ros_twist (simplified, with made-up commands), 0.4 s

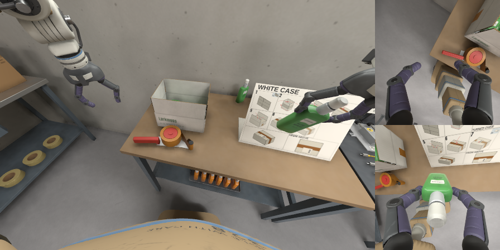R 368 -320 329, 35 10 -93, -27 -94 -20, 53, tips 0 -36 146, 0 34 146. L 441 332 280, 16 7 -98, 38 -92 0, 70, tips 0 44 146, 0 -43 146. Base. Head 4 48. Camera 97 5 563, 66 5 -75, 7 -100 0

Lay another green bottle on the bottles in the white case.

right_twist: {linear: {x: 0.018, y: 0.112, z: 0.112}, angular: {x: 0.05, y: -0.24, z: 0.03}}
right_gripper: {position: 0.039}
right_thumb: {thumb_x: 0.000, thumb_y: 0.000, thumb_z: 0.000}
right_index: {index_x: 0.000, index_y: 0.000, index_z: 0.000}
left_twist: {linear: {x: 0.000, y: 0.001, z: 0.000}, angular: {x: 0.00, y: 0.00, z: 0.00}}
left_gripper: {position: 0.070}
left_thumb: {thumb_x: 0.000, thumb_y: 0.000, thumb_z: 0.000}
left_index: {index_x: 0.000, index_y: 0.000, index_z: 0.000}
cmd_vel: {linear: {x: 0.000, y: 0.000}, angular: {z: 0.000}}
head: {pan: 0.00, tilt: 0.00}
